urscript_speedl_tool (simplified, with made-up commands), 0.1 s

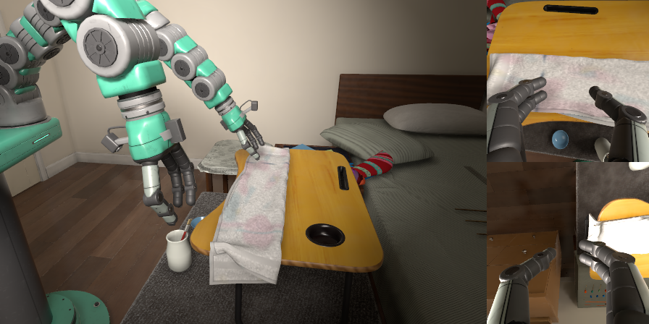R -106 245 414, 22 98 -4, 18 0 98, 34, tips 0 -26 145, 12 25 146, -12 25 147. L 38 323 878, 57 82 1, -12 9 -99, 65, tips 0 41 145, 12 -40 146, -12 -40 147. Camera 661, 0 38 92, 100 1 0

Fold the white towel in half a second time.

right: speedl(in_tool([0.029, -0.102, -0.099, 0.00, 0.00, 0.00]), a=5)
right: rq_move(185)
right: set_thumb([0.000, 0.000, 0.000])
right: set_index([0.000, 0.000, 0.000])
right: set_middle([0.000, 0.000, 0.000])
left: speedl(in_tool([0.028, 0.196, -0.026, 0.03, 0.40, 0.13]), a=5)
left: rq_move(123)
left: set_thumb([0.000, 0.000, 0.000])
left: set_index([0.000, 0.000, 0.000])
left: set_middle([0.000, 0.000, 0.000])
